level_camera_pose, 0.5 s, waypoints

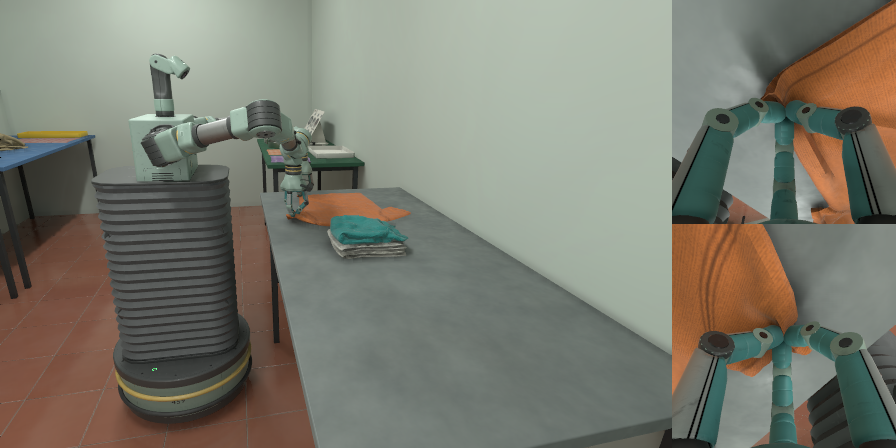R -147 444 1415, 0 100 0, -97 0 -24, 0, tips 0 -9 143, 7 4 143, -7 2 143. L -145 447 1719, 0 100 0, 97 0 23, 1, tips 0 10 144, 7 -3 143, -7 -4 143. Base. Camera 473, 1 32 95, 100 -2 0
R463611604500600500403500476000t500500500i500500500m500500500 L464612680500600500597500523001t500500500i500500500m500500500 B500500500

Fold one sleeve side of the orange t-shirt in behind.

R456609602500600500403500476014t500518489i477487482m523489482 L457610678500600500597500523013t500481488i478512483m523513483
